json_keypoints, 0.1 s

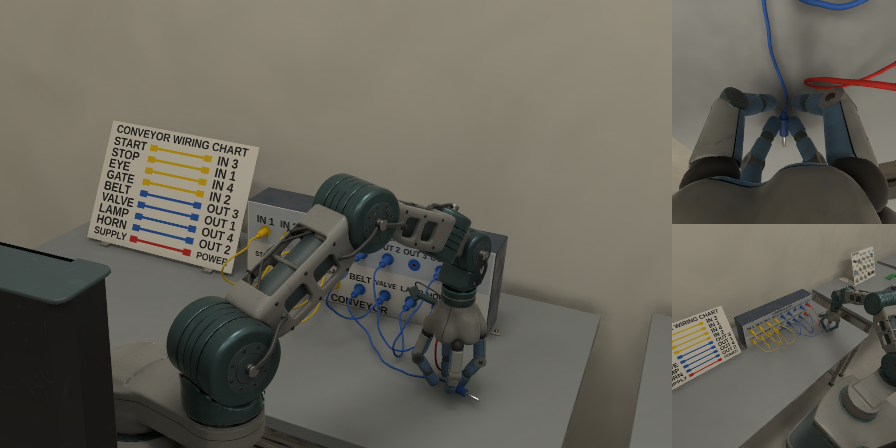R 465 -375 830, 1 0 -100, 36 -93 0, 26, tips 0 -27 157, 27 0 157, 0 19 160, -19 0 159. Base. Camera -749 -604 1625, 86 33 -38, 37 -93 5
{"arm": {"points": [464.0, -374.5, 950.4, 456.4, -353.0, 830.4, 473.1, -396.3, 830.5], "thumb": [0.0, -26.5, 157.4], "index": [26.7, 0.0, 157.2], "middle": [0.0, 18.9, 159.6], "ring": [-19.0, 0.0, 159.5]}, "base": [0.0, 0.0, 0.000]}

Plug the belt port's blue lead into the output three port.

{"arm": {"points": [465.0, -374.6, 973.3, 459.0, -360.0, 853.3, 470.3, -389.4, 853.3], "thumb": [0.0, -26.4, 157.3], "index": [27.1, 0.0, 157.1], "middle": [0.0, 4.6, 153.0], "ring": [-4.5, 0.0, 152.7]}, "base": [0.1, 0.0, 0.000]}
